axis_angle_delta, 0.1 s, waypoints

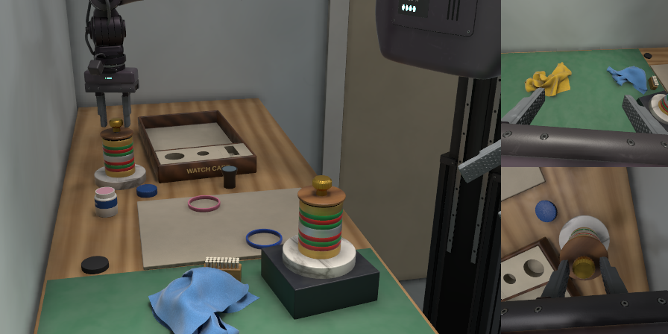R 405 -633 146, 0 1 -100, 75 -66 0, 43. L 458 331 323, 67 -51 -54, -61 -79 -1, 110. Base. Camera 1018 642 587, -57 -73 -37, -79 62 0

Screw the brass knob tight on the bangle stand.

right position: -0.1 0.0 0.0; rotation: 0.13 0.35 -0.93 0.1; gripper: 2.4
left position: -0.1 0.1 0.0; rotation: -0.61 -0.79 0.04 0.1
base: 0.0 0.0 0.0
